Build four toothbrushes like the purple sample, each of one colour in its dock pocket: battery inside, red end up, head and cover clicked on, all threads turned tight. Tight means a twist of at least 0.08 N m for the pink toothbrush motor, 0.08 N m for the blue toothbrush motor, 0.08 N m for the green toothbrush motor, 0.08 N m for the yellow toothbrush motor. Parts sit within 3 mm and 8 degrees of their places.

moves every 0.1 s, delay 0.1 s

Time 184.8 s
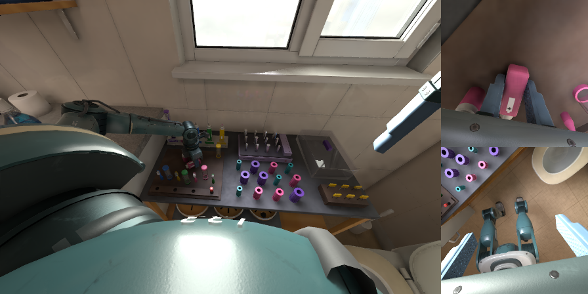C547 R563537276499600500585501447110e611495219 L466649361500600500552500414025e410557328 E532547

hold
hold
L502493502500500500496
L505482506
L511479515
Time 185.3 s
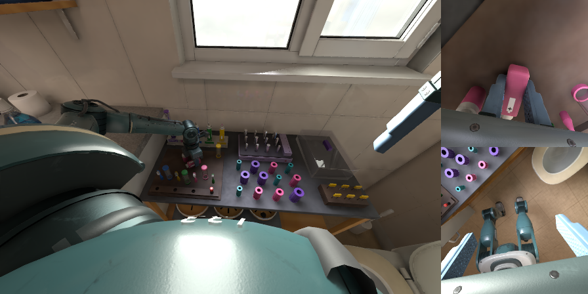C547 R563537276499600500585501447110e611495219 L467647362500600500552500415024e410557328 E532547

L518488525500501500500
L519500526
L514509519
L508510510
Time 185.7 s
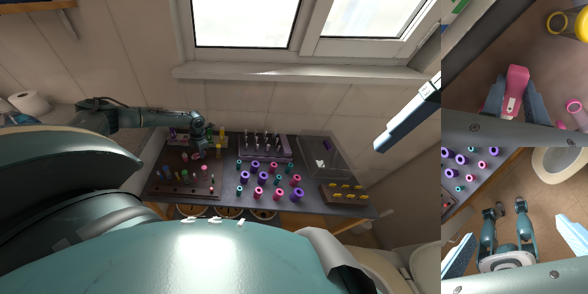C547 R563537276499600500585501447110e611495219 L473644371500600499551500414024e417558331 E532547

hold
L500501501
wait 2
L500501500
L500504500
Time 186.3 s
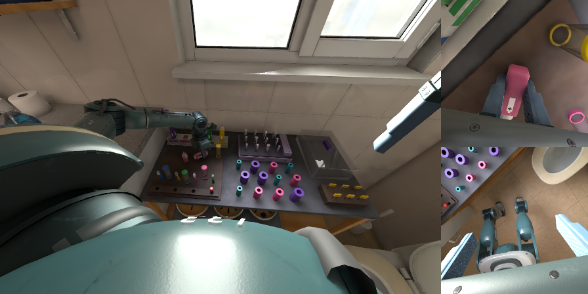C547 R563537276499600500585501447110e611495219 L475646373500600500551500414024e420560332 E532547

L500506499
L500506499
L500505500
L500505501
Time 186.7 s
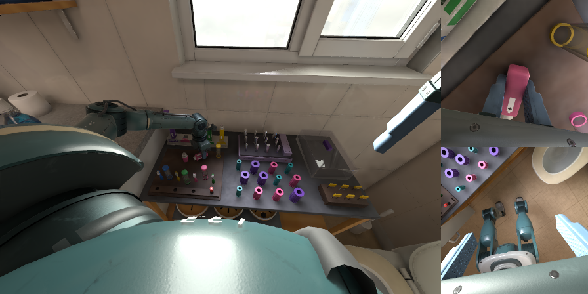C547 R563537276499600500585501447110e611495219 L475648373500600500551500414024e421561332 E532547

L500506500
L500506500
L500500500
hold
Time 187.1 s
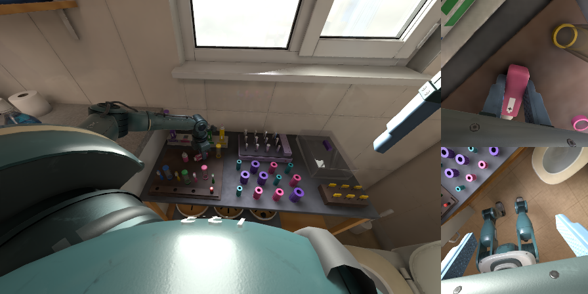C547 R563537276499600501585501447110e611495219 L475649373500600500551500414024e421561333 E532547

hold
hold
hold
hold
L500500500500500500516
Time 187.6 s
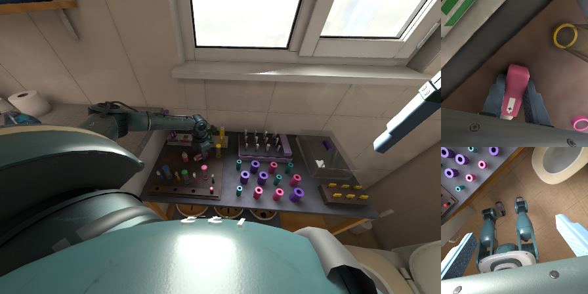C547 R563537276499600500585501447110e611495219 L475649373500600500551500414024e421561332 E532547

hold
hold
hold
L500500500501500499500
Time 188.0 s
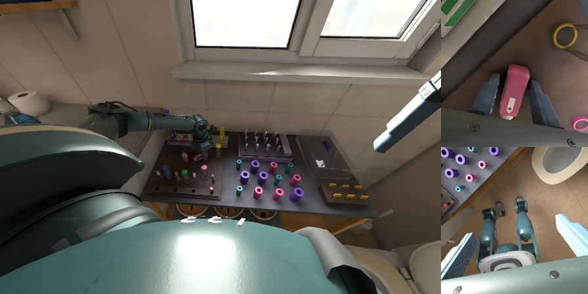C547 R563537276499600500585501447110e611495219 L475649373500600500551500414040e421561332 E532547

L500500500504500494500
L500499500507500488500
L500498501509500485500
L501498501510500484500
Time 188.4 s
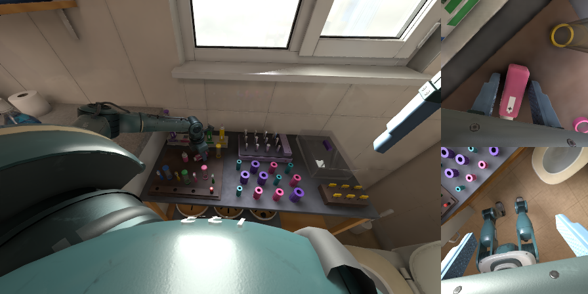C547 R563537276499600500585501447110e611495219 L475649373512599507551500414040e416561330 E532547

L502499501510500484500
L501499501510501484500
L500499501509501484500
L500499500509500485500
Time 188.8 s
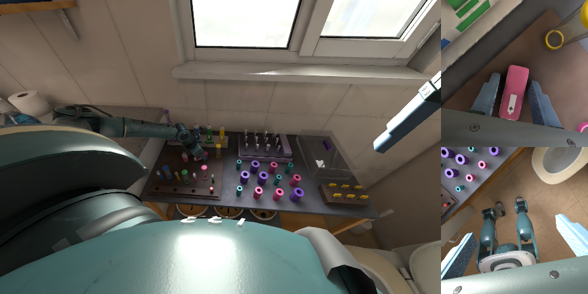C547 R563537276499600500585501447110e611495219 L476649373534592521551500414040e407559325 E532547

L501499500506500490500
hold
hold
L499500500500500500480
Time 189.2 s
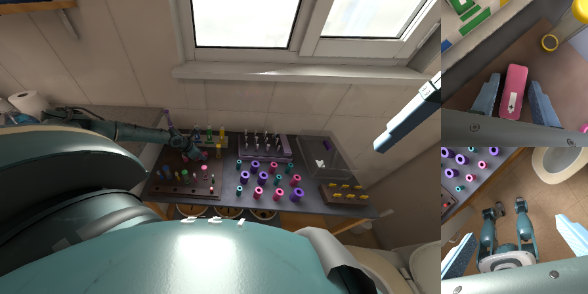C547 R563537276499600500585501447110e611495219 L476648373545585526551500414040e402558322 E532547

hold
hold
hold
L500499500
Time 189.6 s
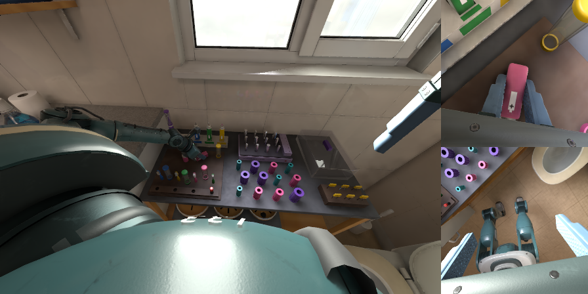C547 R563537276499600500585501447110e611495219 L476648373545585527551500414025e402558322 E532547

L500486500
L501472501500499500500
L501473499498496502500
L501483497495492505500
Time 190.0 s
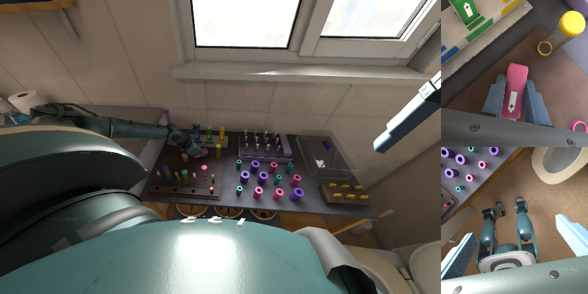C547 R563537276499600500585501447110e611495219 L476641373544586527552500415024e400555321 E532547

L501492498494488507500
L501498498493486508500
L501501497493485508500
L501501496492485508500
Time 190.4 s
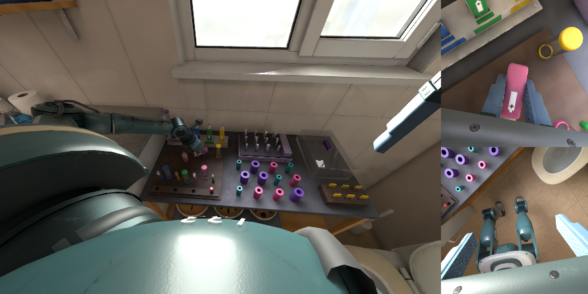C547 R563537276499600500585501447110e611495219 L476638372528593525569499427024e403555323 E532547

L502501496492485508500
L502501496491485507500
L501501495490485506500e515503510
L501501495490485506500e515502510
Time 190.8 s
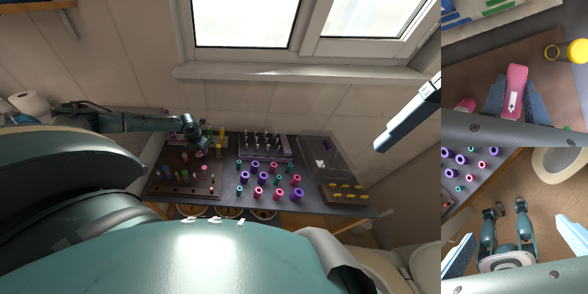C547 R563537276499600500585501447110e611495219 L476638370514597518582499442024e407557326 E532547

L502501495490485506500
L502501494490485506500
L503500495490486505500
L503500494490486504500
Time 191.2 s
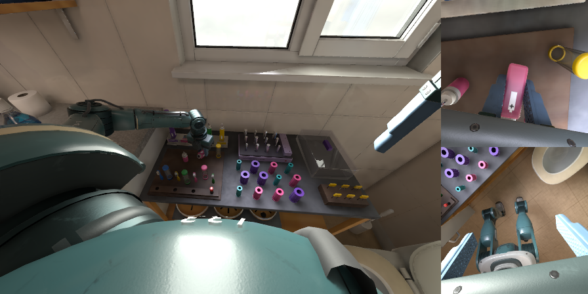C547 R563536276499600500585501447110e611495219 L477638368503600506593500462024e413558329 E532547

L503500494489485503500
L503500494489485502500
L504500494489485501500
L504499495489485501500
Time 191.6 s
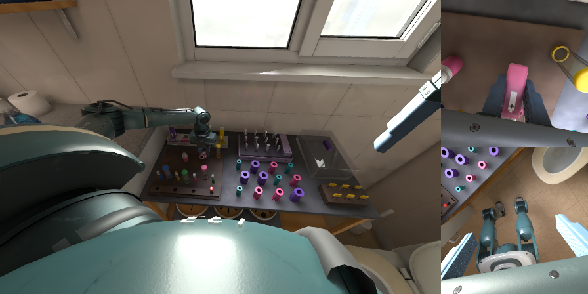C547 R563536276499600500585501447110e611495219 L478638366499599490599499483024e419560332 E532547

L504499494489485501500
L504499494489485500500
L505500494489485499500
L505500495489485499500
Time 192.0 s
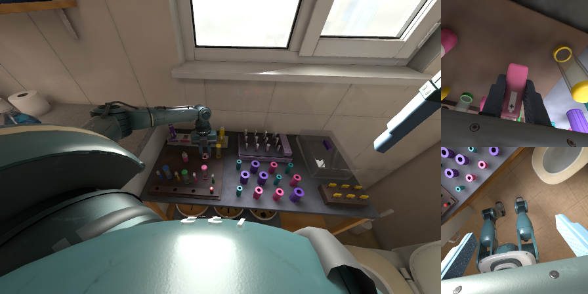C547 R563536276499600500585501447110e611495219 L480638363502596473600499506024e423562333 E532547

L505499495489485498500
L505499495489485497500
L506499495489485497500
L506499495489486497500
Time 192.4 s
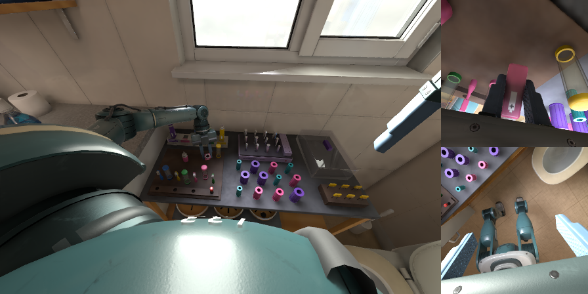C547 R563536276499600500585501447110e611495219 L482638361513591459596499528024e425565333 E532547

L506499495489486496500e500502498
L507499496490485494500
L506498497491485494500
L506498496491485494500
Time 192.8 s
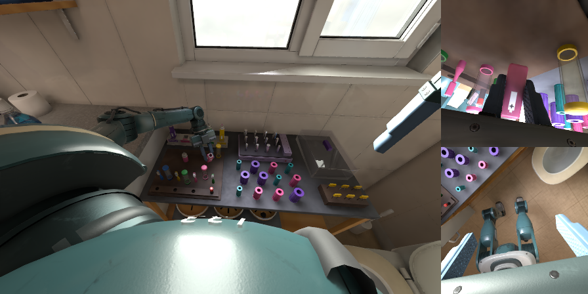C547 R563537276499600500585501447110e611495219 L486637359531581450586499551024e425567332 E532547

L507498497490485494500
L507499497490485493500
L507498497492485492500
L506498497493485492500
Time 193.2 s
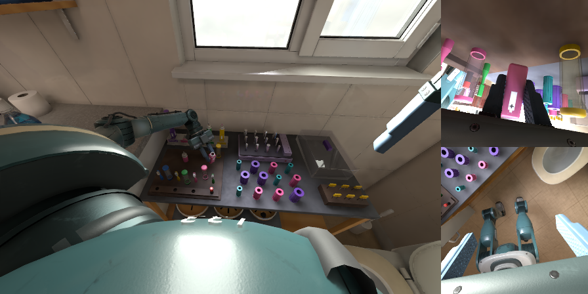C547 R563537276499600500585501447110e611495219 L488637357547571448575500567024e423569330 E532547

L506498498493485491500
L507499499493485491500
L507499499493485491500
L506501499493486492500
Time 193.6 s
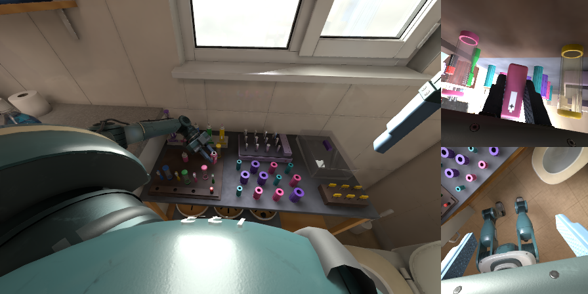C547 R563537276499600500585501447110e611495219 L491636357567558454558499582024e418572326 E532547

L503509499496491495500
L502517499
L501514499
L500506500
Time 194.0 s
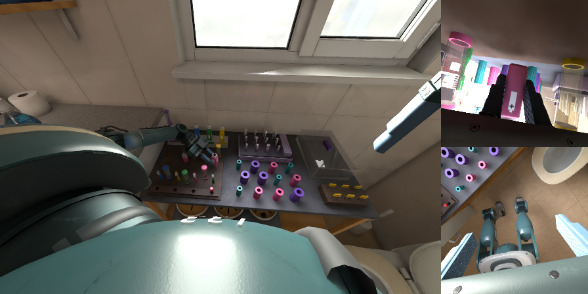C547 R563537276499600500585501447110e611495219 L493640356575551458548500588024e416576323 E532547

hold
hold
L500500500
L500502500
L500504500
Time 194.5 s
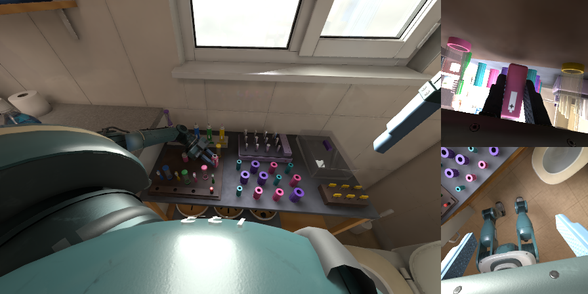C547 R563537276499600500585501447110e611495219 L493641356575552459549500587024e417576323 E532547

L500506500
L499506500
L499506500
L500506500
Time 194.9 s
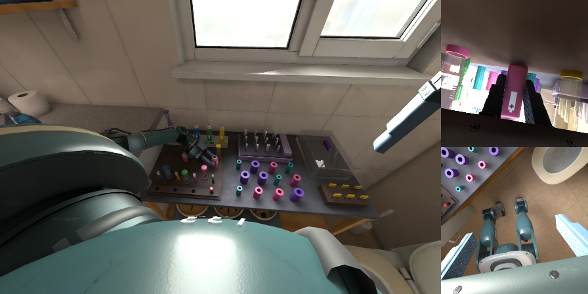C547 R563537276499600500585501447110e611495219 L492644356575552459548500587024e419578323 E532547

L500506500500500501500
L500500500500500500500
hold
hold
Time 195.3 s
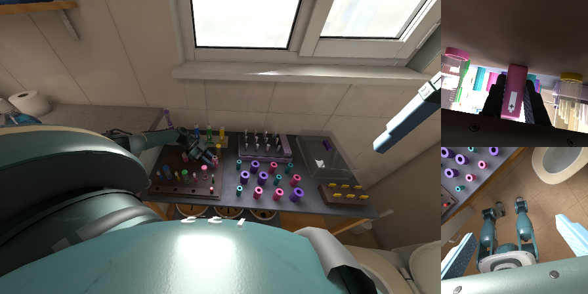C547 R563537276499600500585501447110e611495219 L492644356575551458549500587024e419578323 E532547

hold
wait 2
L500500500500500501516
hold
hold
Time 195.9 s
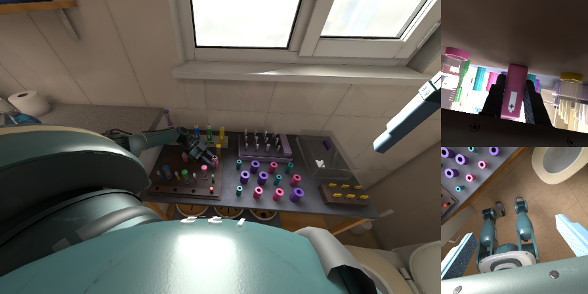C547 R563537276499600500585501447110e611495219 L492644356575552458549500587029e419578323 E532547

hold
L500500500501500501500
L500497500504500507500
L501494500507500513500
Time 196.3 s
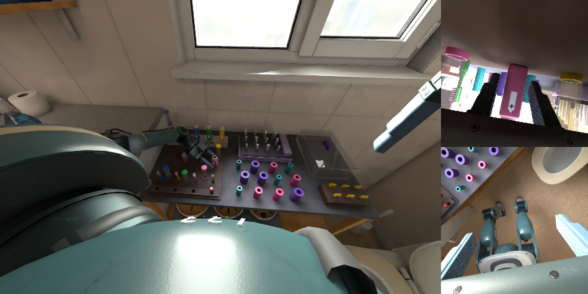C547 R563537276499600500585501447110e611495219 L492644356574554459549500587040e417577323 E532547

L500493501508500515500
L500493500508500515500
L500493500508500515500
L500492500508500515500
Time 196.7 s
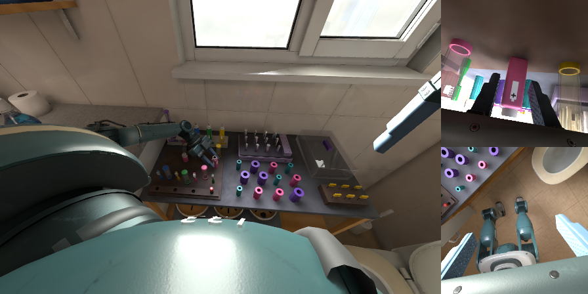C547 R563537276499600500585501447110e611495219 L492641356561571466549500587040e414570324 E532547

L500492500508500515500
L500492501508500515500
L500492501508500515500
L499492500508501515500
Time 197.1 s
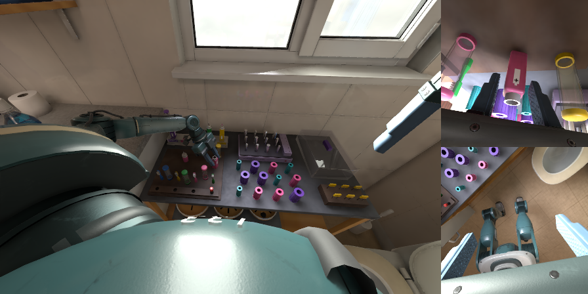C547 R563537276499600500585501447110e611495219 L492638356544587476548500587040e413564327 E532547

L499492500508501515500
L499492500508500515500
L499492500508500515500
L499491500508500515500
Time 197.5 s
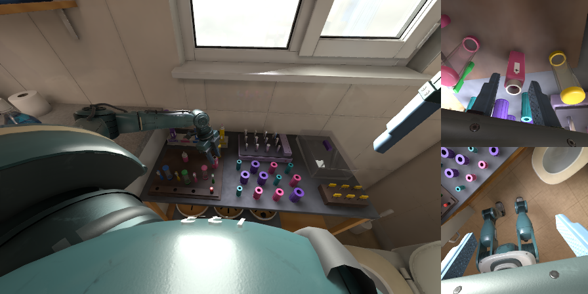C547 R563537276499600500585501447110e611495219 L492635357523596487549500587040e416561330 E532547

L500490500508500515500e514494509
L499487501507500513500
L500484501504500508500
L500483500
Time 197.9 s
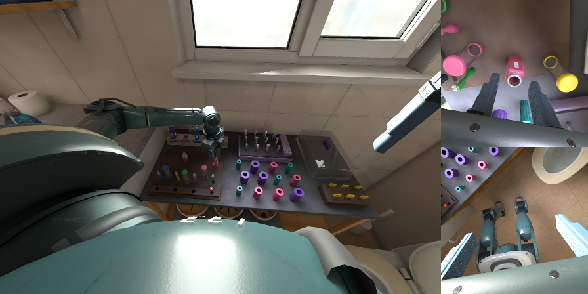C547 R563537276499600500585501447110e611495219 L491630357502600499549500587040e421559333 E532547

L500489500
hold
hold
L500502500500500500497
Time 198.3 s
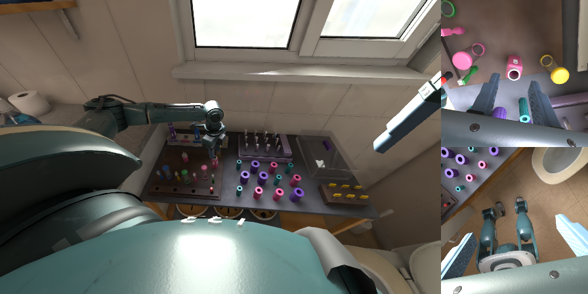C547 R563537276499600500585501447110e611495219 L491625357500600500549500587040e421558334 E532547

L499510499
L498520499
L498526500
L500526500
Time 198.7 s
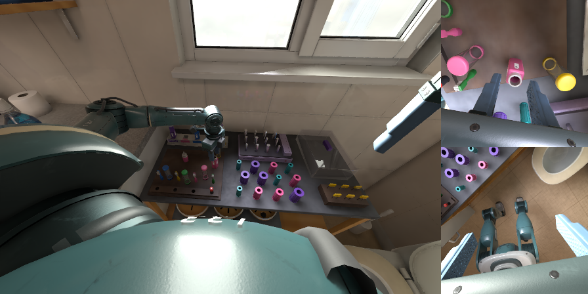C547 R563537276499600500585501447110e611495219 L491631357500600500549500587037e422559333 E532547

L500522500
L499516500
L500508500
hold
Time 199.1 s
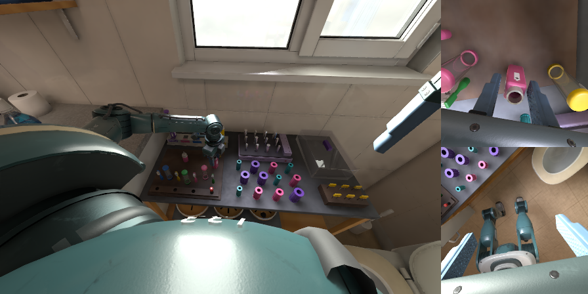C547 R563537276499600500585501447110e611495219 L491640357500600500549500587037e423563333 E532547

hold
L500500500
L500500500500500500485
hold
hold
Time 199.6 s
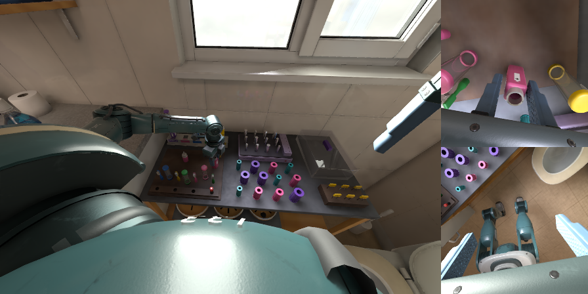C547 R563537276499600500585501447110e611495219 L491640357500600500549500587030e423563333 E532547

hold
L500497500
L500484500
L499469502500499500500e494484503
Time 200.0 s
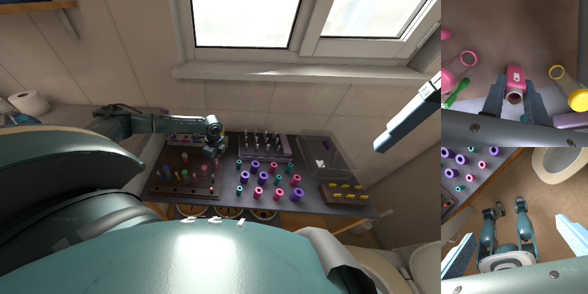C547 R563537276499600500585501447110e611495219 L491639357500600500549500587025e423563333 E532547

L492461510500497500500
L483463519500496500500
L474478529499493500500
L467494536499491500500
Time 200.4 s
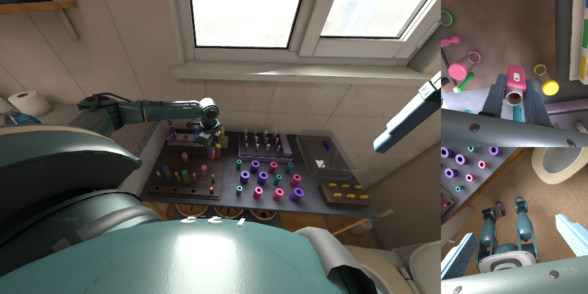C547 R563537276499600500585501447110e611495219 L486624362500600500545500589024e419556333 E532547

L464504540500490500500
L464506540501490500500
L464506539501490500500
L464506540500490500500
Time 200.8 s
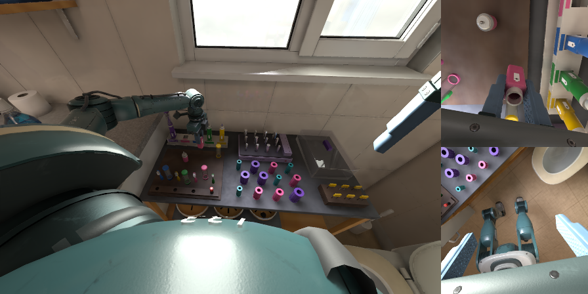C547 R563537276499600500585501447110e611495219 L471625379500600500531500595024e416555332 E532547

L464507540500491500500
L465507539501491500500e512500507
L466506537501491501500
L469505534501492501500
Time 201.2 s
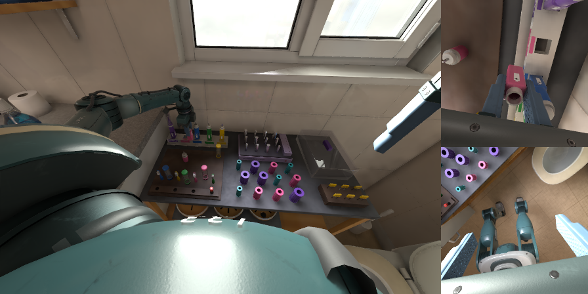C547 R563537276499600501585501447110e611495219 L456628396500600500517500599024e419556333 E532547

L478509524500493500500
L487512514500495500500
L495509506501498501500
L498504502
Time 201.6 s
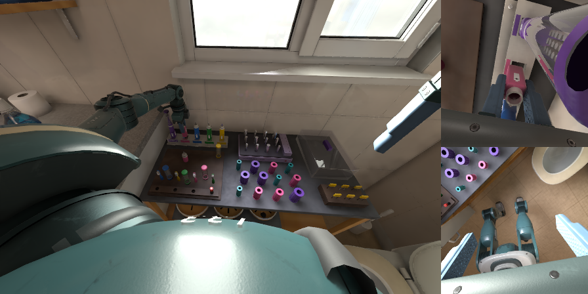C547 R563537276499600500585501447110e611495219 L448632406500600499508501600024e428558336 E532547

hold
L500500500
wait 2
L501499501
hold
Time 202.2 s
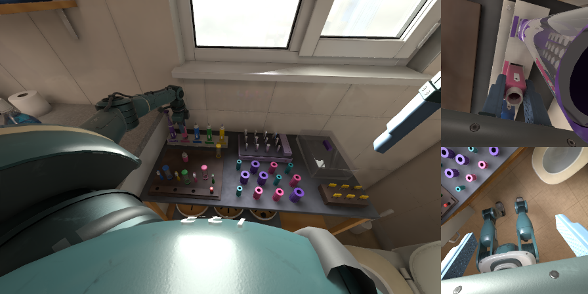C547 R563537276499600500585501447110e611495219 L448632406500600500508500600024e428558336 E532547

hold
hold
L501501501
L502503502
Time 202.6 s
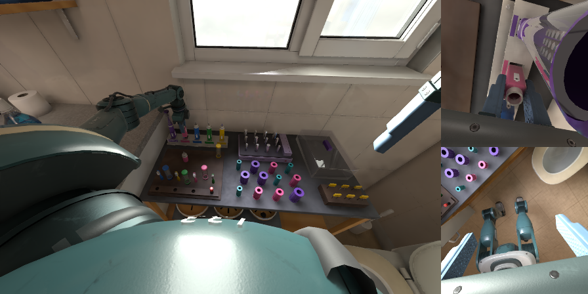C547 R563537276499600500585501447110e611495219 L448632406500600500508500600024e428558336 E532547

L502507502
L500510500500499500500
L500512499
L500512500
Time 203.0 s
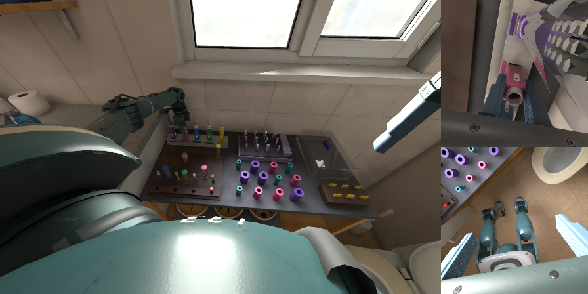C547 R563537276499600500585501447110e611495219 L448635406500600500507500600025e431560336 E532547

L500512500
L500511500
hold
L500502500
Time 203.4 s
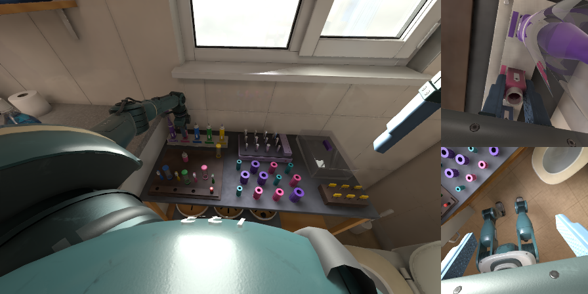C547 R563537276499600500585501447110e611495219 L448640406500600500507500600024e434562336 E532547

hold
hold
L500500500500500500512
hold
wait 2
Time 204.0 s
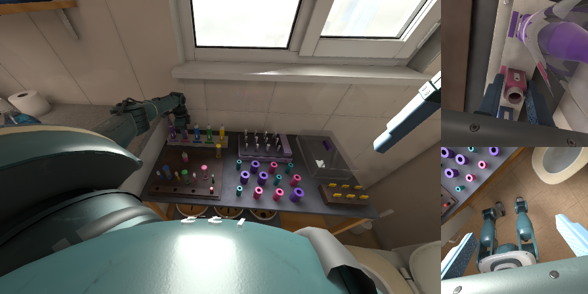C547 R563537276499600500585501447110e611495219 L448640406500600500507500600035e434562336 E532547

L500491500
L501476499
L504466492500502500500
L510466480500505500500
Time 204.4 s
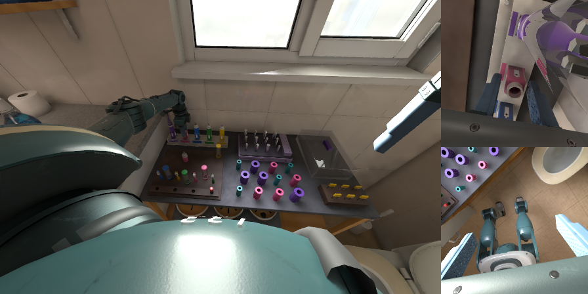C547 R563537276499600500585501447110e611495219 L448636406500600500507500600036e431560336 E532547

L515474468500507500500
L520487458499509499500e467489487
L524497452499511499500e473490488
L525502450499512500500
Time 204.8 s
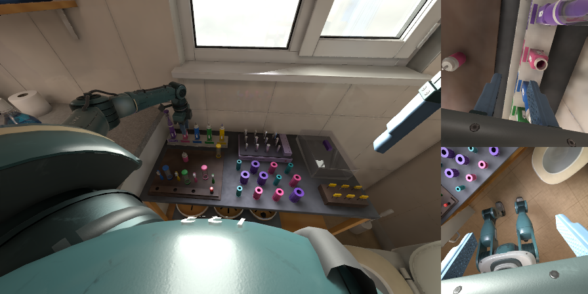C547 R563537276499600500585501447110e611495219 L454625394500600501517499598036e415554332 E532547

L525502450499512500500
L524502450499511499500
L524502450499511499500
L524502450499511500500
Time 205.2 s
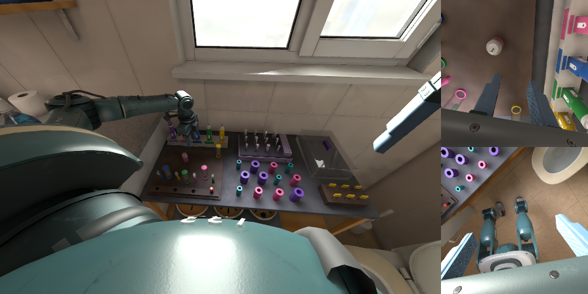C547 R563537276499600500585501447110e611495219 L464625372500600501534499594036e407552327 E532547

L524502451499512500500
L524501451499512500500
L525501450499511500500
L525501451500511500500
